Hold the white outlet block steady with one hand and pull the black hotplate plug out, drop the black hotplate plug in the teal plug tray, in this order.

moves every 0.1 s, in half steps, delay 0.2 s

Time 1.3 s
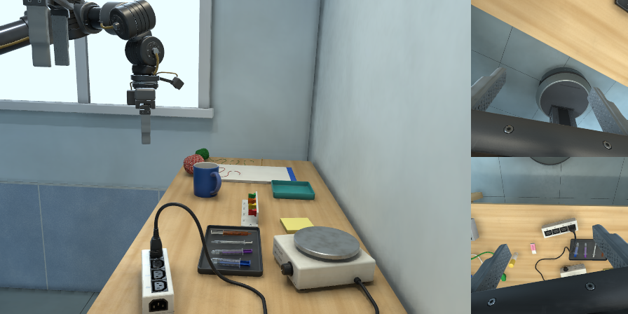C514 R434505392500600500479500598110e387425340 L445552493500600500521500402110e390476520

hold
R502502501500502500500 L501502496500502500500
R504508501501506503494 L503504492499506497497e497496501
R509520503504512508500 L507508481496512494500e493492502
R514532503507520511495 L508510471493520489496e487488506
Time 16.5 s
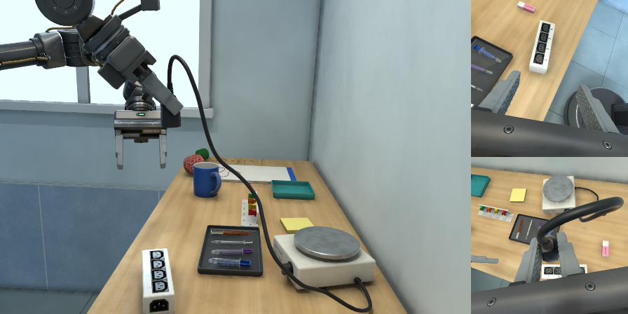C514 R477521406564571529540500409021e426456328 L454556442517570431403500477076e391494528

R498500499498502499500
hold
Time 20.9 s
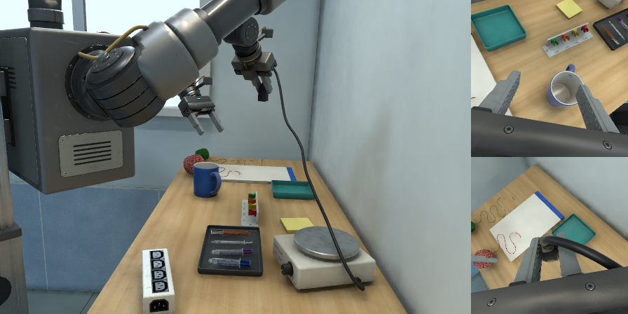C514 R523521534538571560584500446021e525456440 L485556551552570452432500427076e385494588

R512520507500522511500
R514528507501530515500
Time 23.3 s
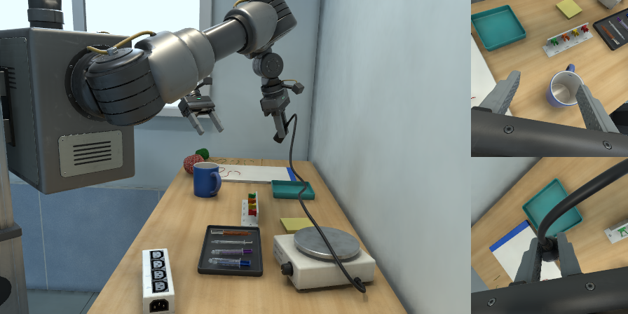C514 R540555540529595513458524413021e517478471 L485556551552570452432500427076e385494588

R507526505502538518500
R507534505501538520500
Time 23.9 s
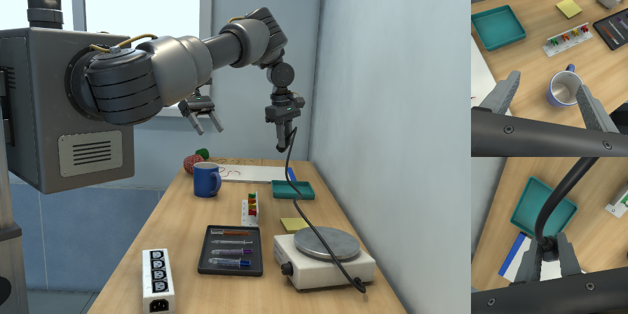C514 R542564541513599506425514436021e514488478 L484556551552570452432500427076e385494588

R506560506504538518500e484558520
R505558504502538518500e482560519
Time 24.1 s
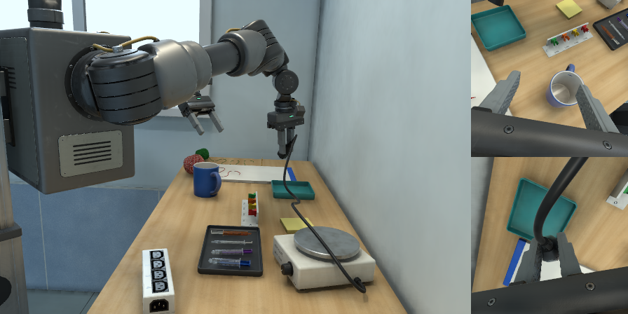C514 R543570541508600505416510446021e512495481 L485556551552570452432500427076e385494588

R501556503502538518500
R499550504503534516500
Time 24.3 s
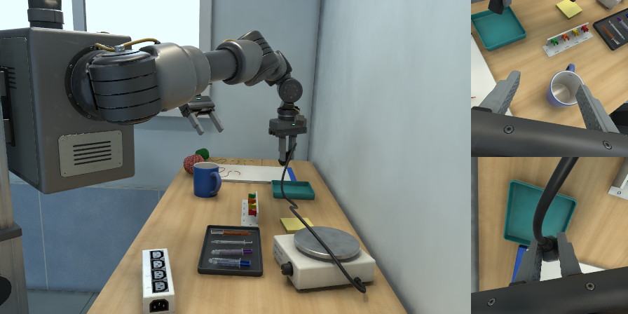C514 R544574542504600506411506454021e510500483 L484556551552570452432500427076e385494588

R499540502503530514500
R500528500502522511500
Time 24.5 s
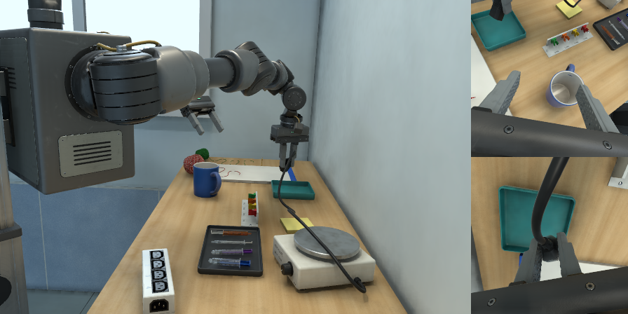C514 R544580542499600506406501466021e509506485 L485556551552570452432500427076e385494588

R498518499502514507500
hold
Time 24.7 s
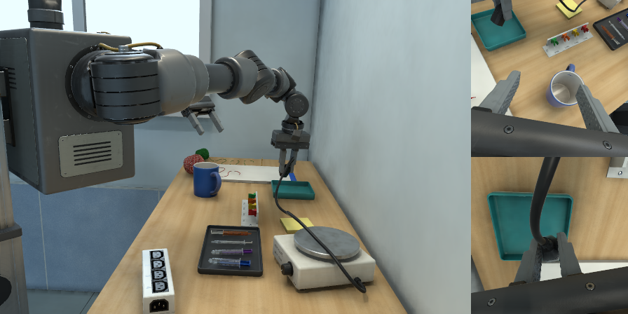C514 R544585543493599508402495479021e509511486 L485556551552570452432500427076e385494588

R498502499499502502500
hold
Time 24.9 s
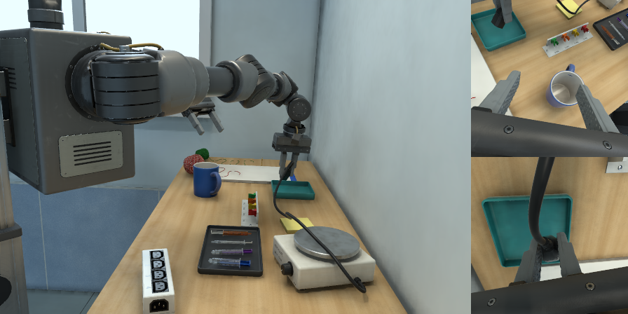C514 R544587543491599509402493483021e509513486 L485556551552570452432500427076e385494588

R500500500
R500500500
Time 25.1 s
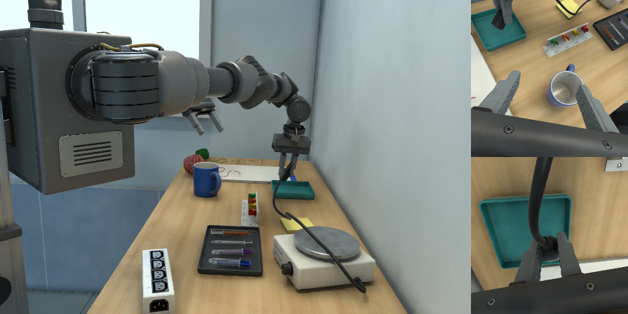C514 R544588543490599509402492485021e509513485 L485556551552570452432500427076e385494588

hold
R500504500
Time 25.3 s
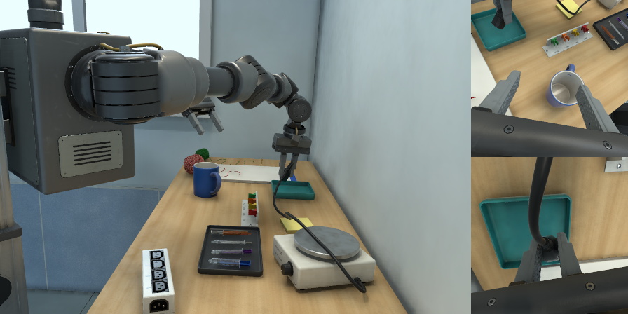C514 R544588543490599509402491485021e509513485 L485556551552570452432500427076e385494588

R499512502
R499524502
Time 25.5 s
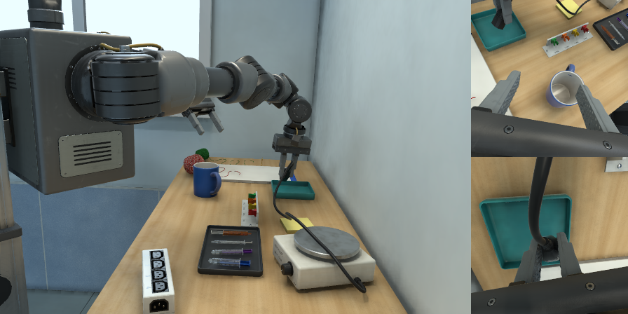C514 R544588543490599509402491485021e509513486 L485556551552570452432500427076e385494588

R501532503
R503532503
